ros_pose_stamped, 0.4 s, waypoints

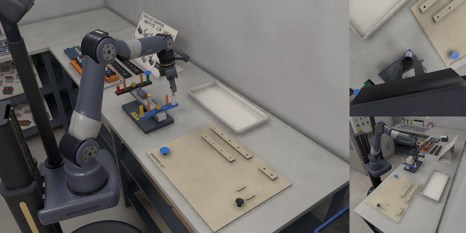R 503 268 201, 16 -1 -99, -9 -100 0, 28. Camera 144 -961 972, 23 77 -59, 95 -30 -3
pose: {position: {x: 0.5033, y: 0.2684, z: 0.2012}, orientation: {x: 0.996, y: -0.046, z: 0.080, w: 0.003}}
gripper: {position: 0.0283}

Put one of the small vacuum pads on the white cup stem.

pose: {position: {x: 0.5027, y: 0.2683, z: 0.1922}, orientation: {x: 0.996, y: -0.041, z: 0.081, w: 0.001}}
gripper: {position: 0.0008}
